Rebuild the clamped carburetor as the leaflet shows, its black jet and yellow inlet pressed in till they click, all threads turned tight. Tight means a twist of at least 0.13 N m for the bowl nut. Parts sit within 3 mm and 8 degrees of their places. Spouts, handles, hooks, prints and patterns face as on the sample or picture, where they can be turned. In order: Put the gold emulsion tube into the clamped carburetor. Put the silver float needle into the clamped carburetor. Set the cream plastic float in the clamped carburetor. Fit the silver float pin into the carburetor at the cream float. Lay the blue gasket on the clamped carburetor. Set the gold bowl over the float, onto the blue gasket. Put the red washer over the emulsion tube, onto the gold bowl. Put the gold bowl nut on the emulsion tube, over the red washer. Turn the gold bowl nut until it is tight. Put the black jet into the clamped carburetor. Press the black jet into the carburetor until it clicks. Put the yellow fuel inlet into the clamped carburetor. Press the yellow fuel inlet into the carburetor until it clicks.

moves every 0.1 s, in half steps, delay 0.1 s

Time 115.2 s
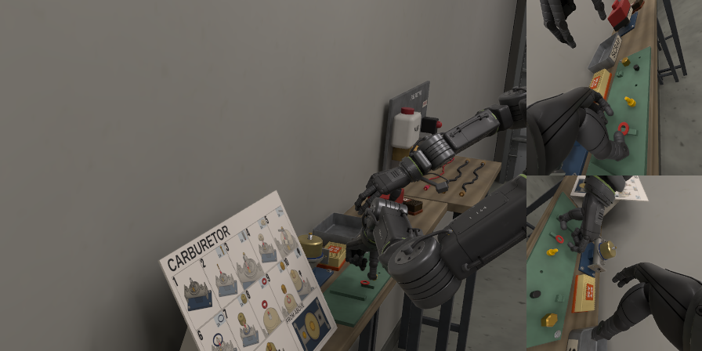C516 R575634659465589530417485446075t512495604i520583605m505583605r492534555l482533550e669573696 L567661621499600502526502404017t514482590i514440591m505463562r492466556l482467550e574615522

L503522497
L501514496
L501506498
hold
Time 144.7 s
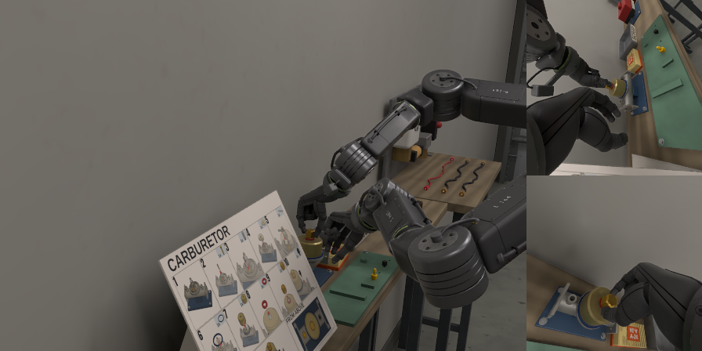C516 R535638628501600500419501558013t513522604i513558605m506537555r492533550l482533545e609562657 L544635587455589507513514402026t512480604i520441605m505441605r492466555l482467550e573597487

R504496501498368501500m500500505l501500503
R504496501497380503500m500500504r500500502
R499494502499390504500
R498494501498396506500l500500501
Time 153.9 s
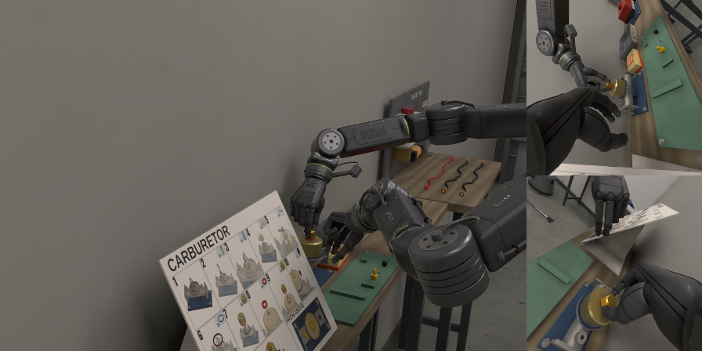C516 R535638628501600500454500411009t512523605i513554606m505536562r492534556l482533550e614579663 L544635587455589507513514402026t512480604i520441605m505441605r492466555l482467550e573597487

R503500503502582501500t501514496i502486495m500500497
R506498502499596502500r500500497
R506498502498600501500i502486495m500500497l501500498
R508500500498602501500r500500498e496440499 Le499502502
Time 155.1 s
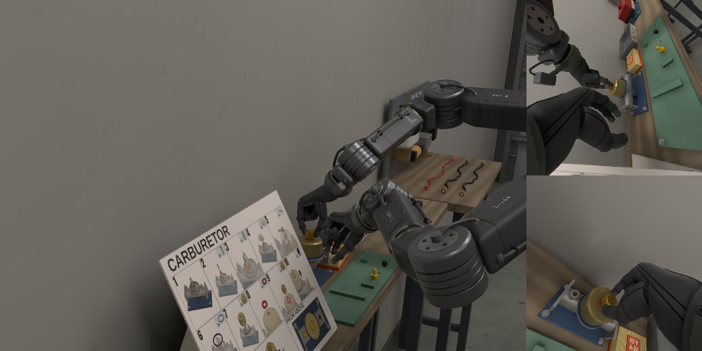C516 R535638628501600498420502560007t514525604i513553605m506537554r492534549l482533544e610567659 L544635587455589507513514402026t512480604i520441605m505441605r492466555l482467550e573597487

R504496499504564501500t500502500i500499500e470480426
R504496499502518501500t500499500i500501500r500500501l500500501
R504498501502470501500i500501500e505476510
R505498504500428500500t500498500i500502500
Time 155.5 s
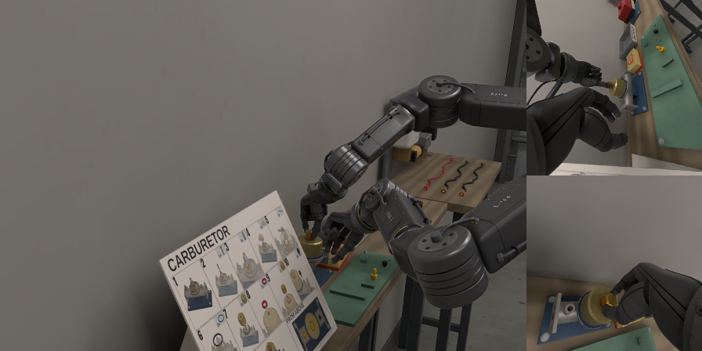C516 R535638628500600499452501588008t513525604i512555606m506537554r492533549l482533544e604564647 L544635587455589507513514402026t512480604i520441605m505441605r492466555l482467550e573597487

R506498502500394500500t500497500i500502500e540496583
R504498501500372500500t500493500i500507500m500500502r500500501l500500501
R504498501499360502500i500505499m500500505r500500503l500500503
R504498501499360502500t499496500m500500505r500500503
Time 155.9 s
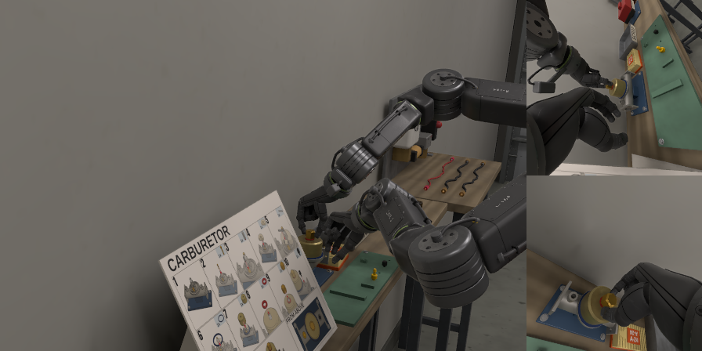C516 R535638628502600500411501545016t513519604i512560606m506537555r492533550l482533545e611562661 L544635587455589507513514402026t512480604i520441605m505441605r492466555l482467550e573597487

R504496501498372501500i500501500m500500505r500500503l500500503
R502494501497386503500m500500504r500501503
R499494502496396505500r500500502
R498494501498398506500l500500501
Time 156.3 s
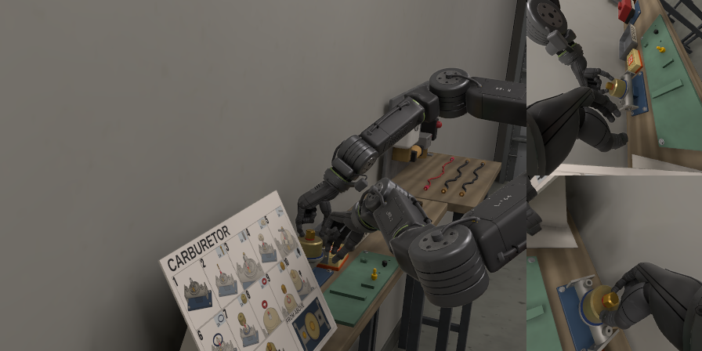C516 R536639628503600501402503482020t513517604i512562605m506536561r492534554l482533549e615562667 L544635587455589507513514402026t512480604i520441605m505441605r492466555l482467550e573597487

R498494501496398505500l500500501
R500496500497396503500m500500501
R504498501497396503500
R505498497495416503500
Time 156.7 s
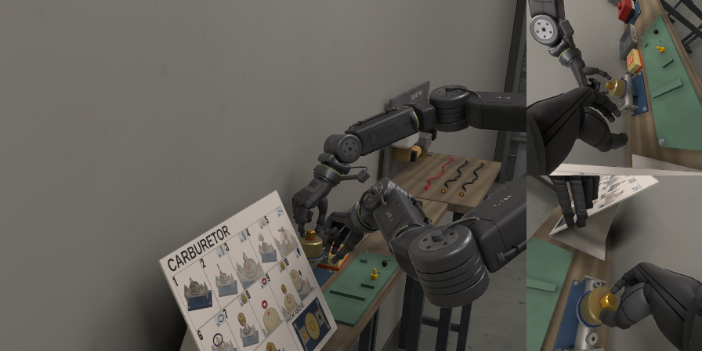C516 R535638628501600502432502427020t512517604i513562605m506536562r492533555l482533550e616576667 L544635587455589507513514402026t512480604i520441605m505441605r492466555l482467550e573597487

R505498497495448503500
hold
hold
hold
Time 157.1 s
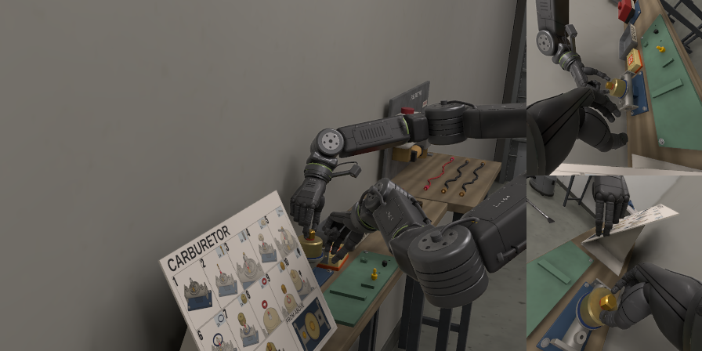C516 R535638628500600499456500410020t512517604i513562605m506536562r492533555l482533550e614579663 L544635587455589507513514402026t512480604i520441605m505441605r492466555l482467550e573597487

hold
R504500501502508501500t500503500i500496500
R504500501502514501500t500504500i500494500
R504500501502514501500t500504500i500494500
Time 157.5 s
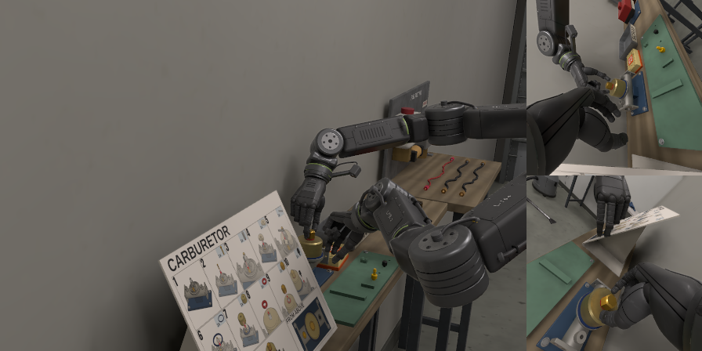C516 R535638628500600500456500410019t512517604i513561605m506536562r492533555l482533550e614579663 L544635587455589507513514402026t512480604i520441605m505441605r492466555l482467550e573597487

R504498499500512500500t500504500i500494500
R502498501500508500500t500503500i500494500
R502498501500512500500t500503500
R502498501500534500500t500504500i500499499
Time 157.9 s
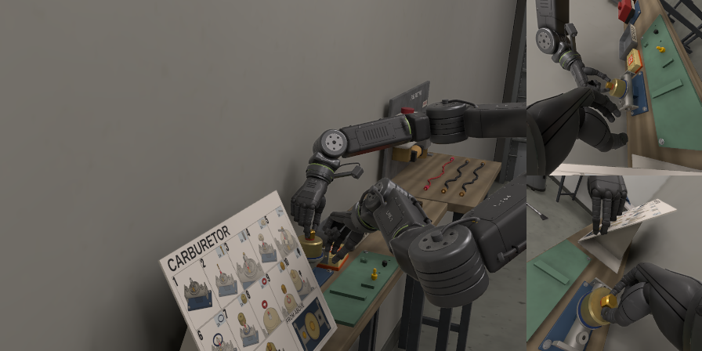C516 R535638628500600500450500413011t513522604i512555606m506536562r492533555l482533550e615579665 L544635587455589507513514402026t512480604i520441605m505441605r492466555l482467550e573597487

R504498501500562500500i500500499
R504498501500586500500t500501500i501494499e512442529
R506500500500598500500t501505498i502488497m500500498r499501499l500500499
R509500498498604499500t501510497i502483495m500500497r500500498l501500498e497434503 Le499502502
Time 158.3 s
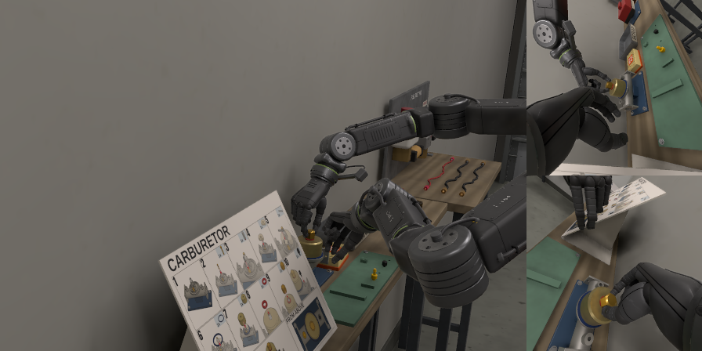C516 R535638628501600501427502431009t512524605i513555606m506536563r492533555l482533550e617574669 L544635587455589507513514402026t512480604i520441605m505441605r492466555l482467550e573597487

R509500498498608501500t501512496i502483494r500500497e495466496 Le500502500
R506498500498614501500m500500497l501500498
R504498501499622504500t503510497i503484495r500500498l500500498
R504498501501632504500m500500497r500500498l500500498
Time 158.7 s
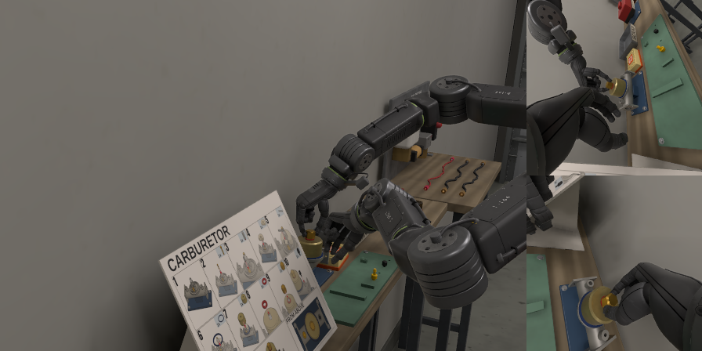C516 R535639628502600500401502484006t511526603i513554606m506537559r492534552l483533548e617566669 L544635587455589507513514402026t512480604i520441605m505441605r492466555l482467550e573597487

R504498501501638502500r500500498l500500498e452516430
R504498499502638501500e443510410
R505498497502628501500t500510497m500500497r500500498l500501498e444490400
R505498497504608501500t500508498i501488496m500500498e448482399
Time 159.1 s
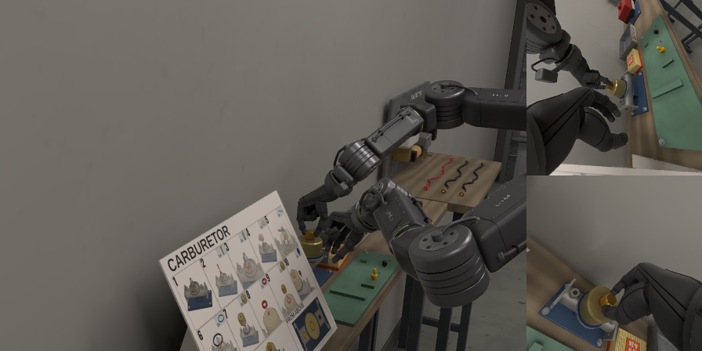C516 R535638628501600499423501563007t513525604i514553606m506537556r492533550l482533545e608568656 L544635587455589507513514402026t512480604i520441605m505441605r492466555l482467550e573598487

R505498497502572499500t500503499i500496499m500500501r500501500l500500501e464478423
R504498499502534499500t501500500i500501500r500500501
R504498499501484498500t501499500i500502500
R504498501500440500500t501498500i500502500e518478539
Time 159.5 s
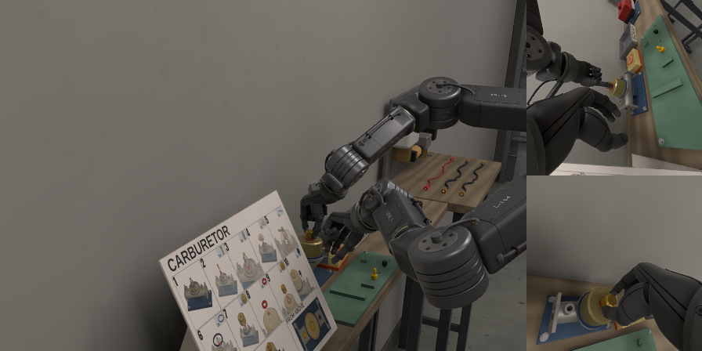C516 R535638628500600500451500587008t512524604i513554606m506537556r492534549l482533545e604565648 L544635587455589507513514402026t512480604i520441605m505441605r492466555l482467550e573597487

R506498502500402500500i500502500e536490575
R506498502500378500500t500494500i500506500m500500501r500500501e548502591
R506496502500364500500m500499503r500500503l500499502
R504496501499360502500m500500504l500499503
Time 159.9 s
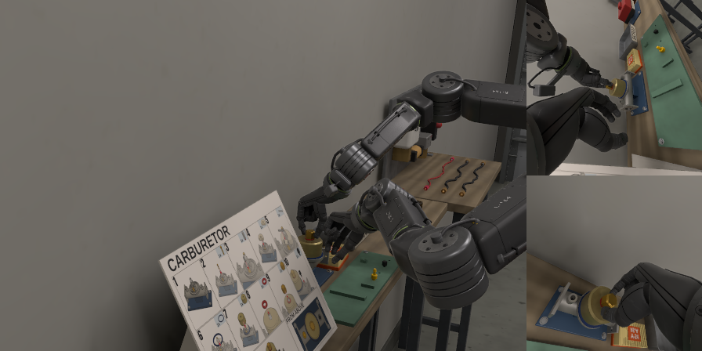C516 R535639628501600500413501550015t513520604i513559606m506537557r492533550l482533546e611563661 L544635587455589507513514402026t512480604i520441605m505441605r492466555l482467550e573598487

R504498501499368502500m500500504r499500503l500500503
R504498501497382503500r499500503
R499496502497394503500r500500502
R498494501497398503500l500500501
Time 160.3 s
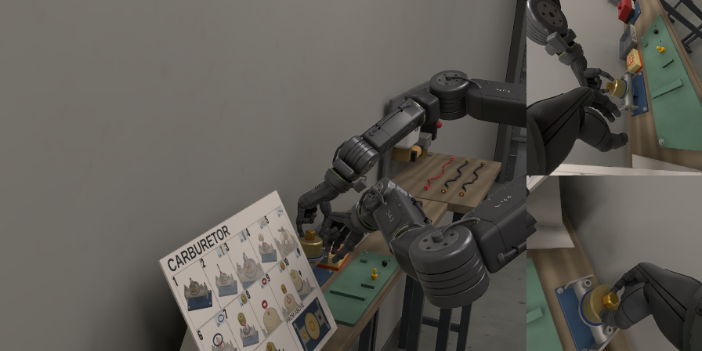C516 R536639628503600501402503479019t513518604i513562606m506536562r491533554l482533549e616564668 L544635587455589507513514402026t512480604i520441605m505441605r492466555l482467550e573598487

R498494501499398504500
R500496500497398503500
R502496501497396503500
R504498499495408503500t500503501i500493500
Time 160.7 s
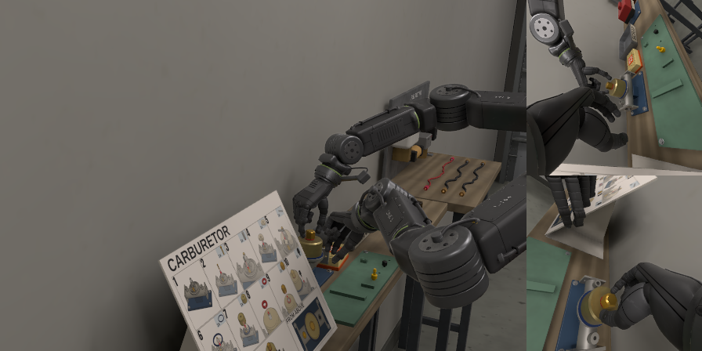C516 R535638628502600502424503435019t513517604i513562606m506536562r492533555l482533550e617572669 L544635587455589507513514402026t512480604i520441605m505441605r492466555l482467550e573598487

R505498497495440503500
Rt500504500i500492499
R504500499499492502500t499505500i500492499
R504500499500502500500t500505500i500498500
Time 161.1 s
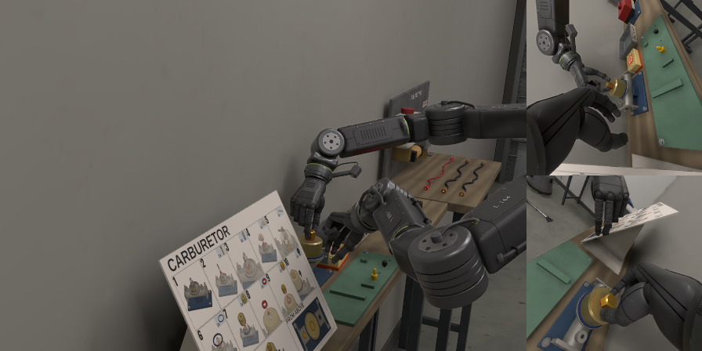C516 R535638628500600500455500411013t513520605i513555606m506536562r492533555l482533550e614580663 L544635587455589507513514402026t512480604i520441605m505441605r492466555l482467550e573598487

Rt500504500i500499500m499500501
R503498503502516501500t500501500i501496499
R503498503502544501500t500505498i501490497m500500499
R504498501502572501500t501510497i502485495m500500497r500500498l501500498
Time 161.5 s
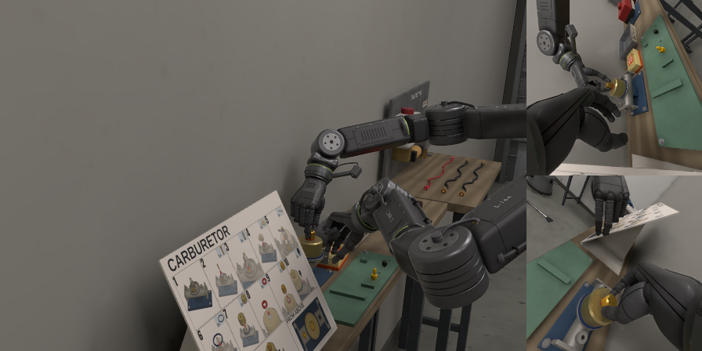C516 R535638628501600500453500412009t513524605i513554606m505536563r492533555l482533550e614579664 L544635587455589507513514402026t512480604i520441605m505441605r492466555l482467550e573598487

R504498501500592500500t501512496i502484494e517440534
R506498502499600502500i503484495m500500497r500500497
R508500502498604501500m500500497l501500498e498432506 Le499500502
R508498500498606501500r500500498e496466499 Le499502504
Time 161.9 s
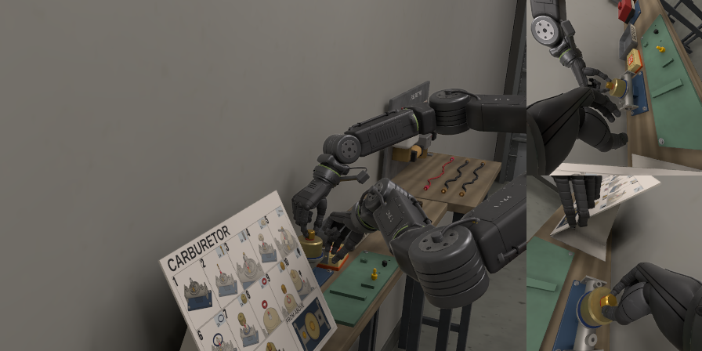C516 R534639628501600502419502442007t513525604i513552605m505536559r492533553l482533548e617571669 L544635587455589507513514402026t512480604i520441605m505441605r492466555l482467550e573597487

R506498500498610501500m500500497r500500498l500500498
R504498501499620502500
R504498501501632504500m500500497r500500498l500500498
R504498501503640505500e453520432
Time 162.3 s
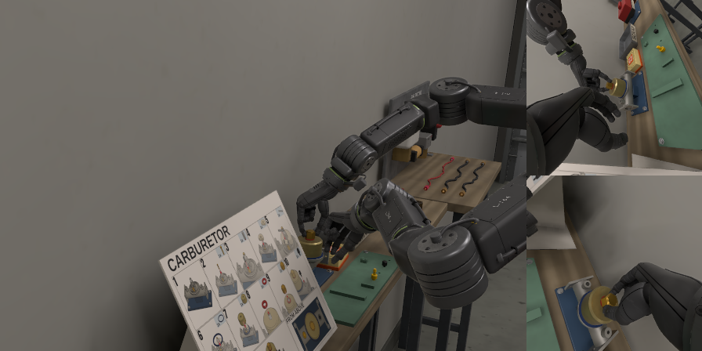C516 R535639628503600500400503499006t512526604i514553606m505537556r492533550l482533546e616567668 L544635587455589507513514402026t512480604i520441605m505441605r492466555l482467550e573598487

R504498499503642503500e446512413
R504498499504630501500t502510497m500501499r500501499l500501499e444492400
R506498500502612501500t501508498i501488496e448476399
R504498499502574501500t500503499i500496499m501500500r499500500l501500500
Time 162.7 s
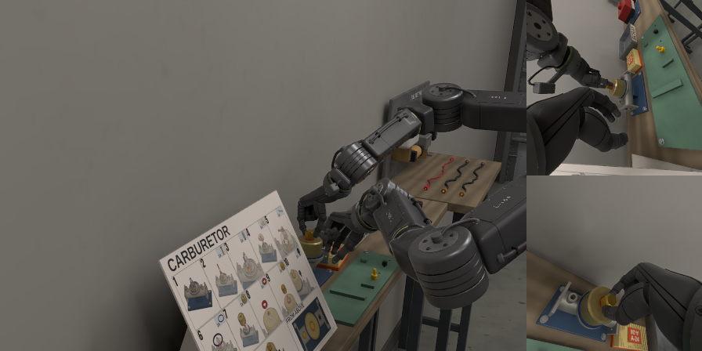C516 R535639628501600499434501575007t513525604i514553606m505537554r492534549l482534544e606567653 L544635587455589507513514402026t512480604i520441605m505441605r492466555l482467550e573598487

R504498499502534501500t499500500i500501500m500499501r500499501l500499501e481480457
R504498499502484501500t500499500i500501500
R504498501502440501500t500498500i500501500
R504498501500402500500t500497500i500502500
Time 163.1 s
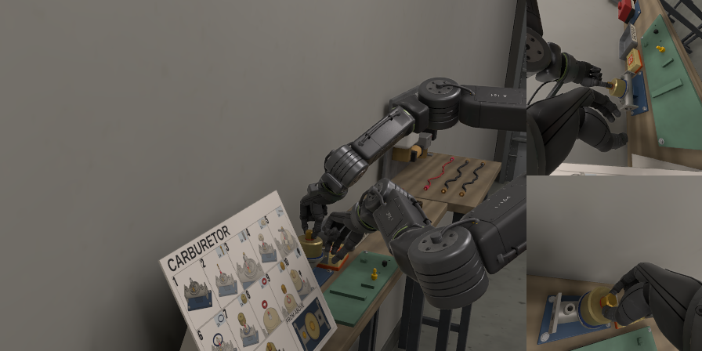C516 R535639628500600500446500584009t513524604i514555606m505536554r492533549l482533545e605564650 L544635587455589507513514402026t512480604i520441605m505441605r492466555l482467550e573598487

R503498503500378500500t500494500i500506499m500500501r500500501
R506498502498364499500t500494500i500507499m500500504r500500502l500500502e548488583
R506496502498360501500t500496500i499505499m500500505r500501504l500500503
R506496500498370501500i499502500m500500505l501499502e535486550
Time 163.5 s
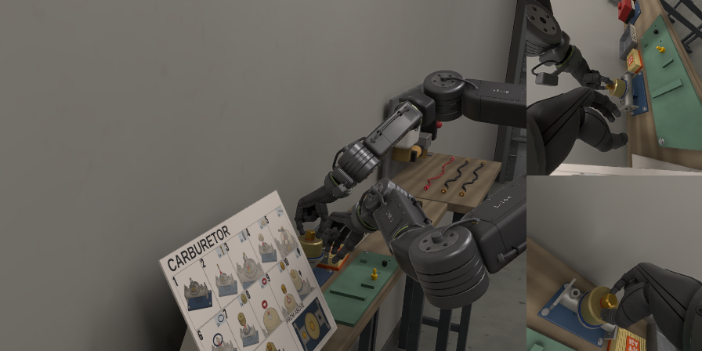C516 R535639628502600500405502532018t512518604i514561605m505536557r492533551l482533546e612562663 L544635587455589507513514402026t512480604i520441605m505441605r492466555l482467550e573598487

R504496501499384504500i499500500m500500504r499501503l500500501
R499494502498396506500l500500501
R498494501498402506500r500500502
R496494501497402503500l500500501e513594512
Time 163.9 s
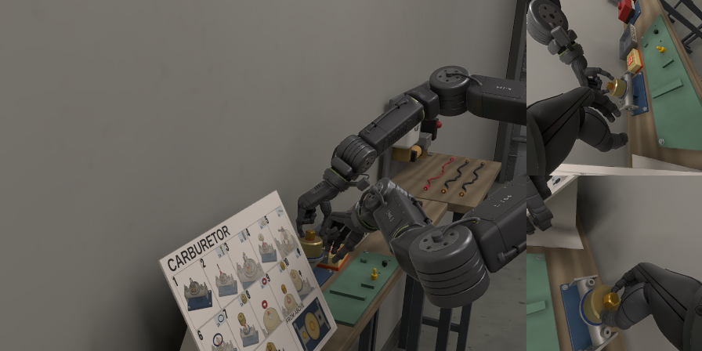C516 R535639628502600501406502466019t512517604i512562605m505536562r491534554l482532548e616563668 L544635587455589507513514402026t512480604i520441605m505441605r492466555l482467550e573597487

R499496502497400503500r500500501l500500501
R503498503495398503500
R506498502495404503500l501500501
R505498497497432503500
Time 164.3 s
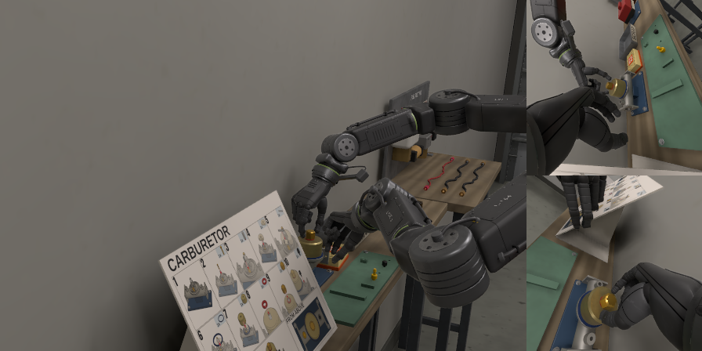C516 R535638628501600501432502426019t512517604i512562605m505536562r492534556l482532549e617575668 L544635587455589507513514402026t512480604i520441605m505441605r492466555l482467550e573597487

hold
hold
hold
R504498501500498500500
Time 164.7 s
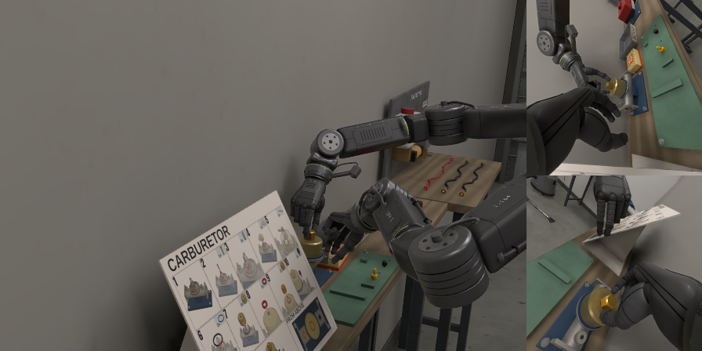C516 R535638628500600500456500410019t512517604i512562605m505536562r492534556l483532550e614580663 L544635587455589507513514402026t512480604i520441605m505441605r492466555l482467550e574597487

hold
hold
hold
R504498501500496500500t500504500i500495500
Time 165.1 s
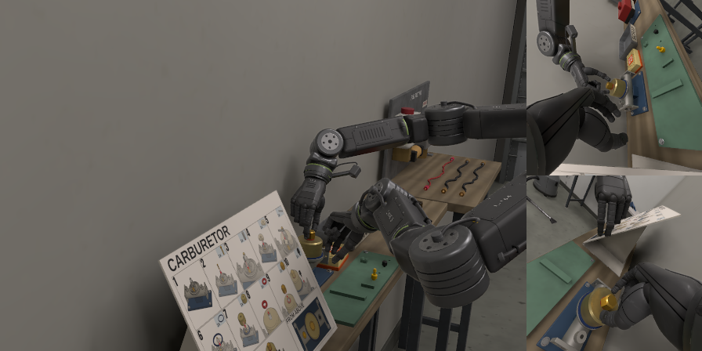C516 R535638628500600500457500410019t512517604i512562605m505536562r492534556l483532550e614580663 L544635587455589507513514402026t512480604i520441605m505441605r492466555l482467550e574597487

R504498501500492500500
Ri500495500
R502500501500498500500t500503501i500495500
R502500499502502501500i500495500
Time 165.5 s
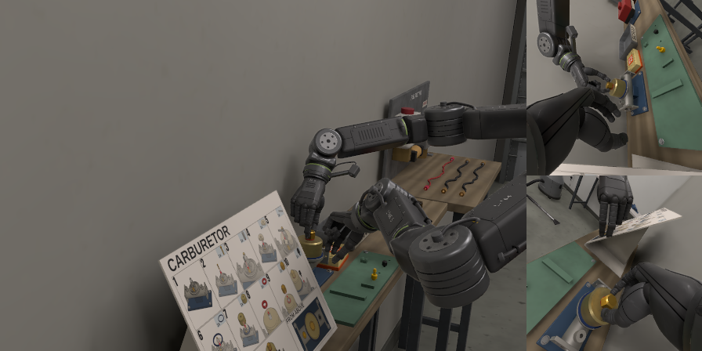C516 R535638628500600500460500408012t512521604i513556605m505536562r492534556l483532550e613580662 L544635587455589507513514402026t512480604i520441605m505441605r492466555l482467550e574597487

R504498499502508501500t500503500i500495500
R504498501500530500500t500505500i501495500
R504498501500558500500t500505500i500500499e524476540
R503498503500584500500t500502499i500497499
